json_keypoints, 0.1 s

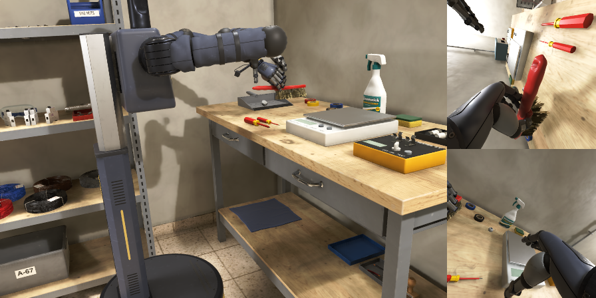R 520 -65 1124, 32 -11 -94, 88 -32 34, 96, tips 15 -12 123, 21 106 124, 4 106 125, -13 107 122, -28 104 102. L 696 169 1035, 64 -4 -77, 5 100 -1, 30, tips 17 -24 124, 23 -69 126, 5 -68 125, -12 -58 121, -28 -64 109. Camera -169 -1309 1254, 34 89 -29, 93 -37 -6
{"right": {"points": [481.6, -51.2, 1237.1, 469.1, -46.2, 1104.5, 571.4, -83.8, 1144.2], "thumb": [14.9, -12.0, 123.1], "index": [21.1, 105.7, 124.2], "middle": [4.0, 106.3, 125.3], "ring": [-12.5, 106.7, 121.6], "little": [-28.2, 104.4, 102.2]}, "left": {"points": [619.4, 172.9, 1126.8, 697.4, 193.5, 1034.5, 695.1, 143.8, 1034.9], "thumb": [16.9, -23.9, 124.3], "index": [22.6, -69.3, 126.0], "middle": [5.1, -68.1, 125.5], "ring": [-12.3, -58.5, 121.0], "little": [-27.9, -63.7, 109.3]}}

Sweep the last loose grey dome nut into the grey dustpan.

{"right": {"points": [481.3, -51.2, 1237.3, 468.8, -46.2, 1104.7, 571.1, -83.8, 1144.3]}, "left": {"points": [633.1, 114.5, 1128.6, 710.9, 125.3, 1036.2, 711.4, 90.3, 1039.2], "thumb": [20.0, -63.9, 107.3], "index": [19.7, -42.1, 115.8], "middle": [5.0, -53.2, 118.8], "ring": [-12.4, -59.6, 121.0], "little": [-27.7, -63.9, 109.3]}}
